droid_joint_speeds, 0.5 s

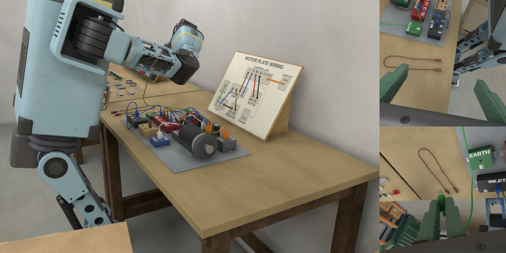R joints 81 -7 -58 72 -96 97 79, 405 154 208, -37 40 -84, -19 -92 -36, 10. L joints -26 55 61 130 123 -102 115, 212 380 250, 0 -70 -71, -100 -1 1, 99. Torso joints 484. Base. Camera -190 -1262 518, 43 83 -35, 89 -46 0

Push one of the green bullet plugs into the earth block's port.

[-0.40, 0.16, -0.08, 0.03, 0.21, 0.02, 0.37, 0.95, 0.00, 0.00, 0.00, 0.00, 0.00, 0.00, 0.00, 0.10, 0.000, 0.000, 0.000, 0.000]
